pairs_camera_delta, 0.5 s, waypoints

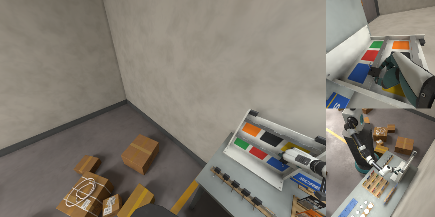R 676 273 605, 51 29 81, -67 -44 59, 15, tips 15 26 124, 15 67 125, 6 45 64, -10 43 57, -22 41 51. Base. Camera 751, 0 -80 -60

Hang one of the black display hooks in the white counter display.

position x=+0 y=+2 z=+1 grip=-3 thumb thumb_x=+0 thumb_y=+0 thumb_z=+0 index index_x=+0 index_y=+0 index_z=+0 middle middle_x=+0 middle_y=+0 middle_z=-1 ring ring_x=+0 ring_y=+0 ring_z=-1 little little_x=+0 little_y=+0 little_z=+0 | base forward=+0 left=+0 turn_left=+0.0
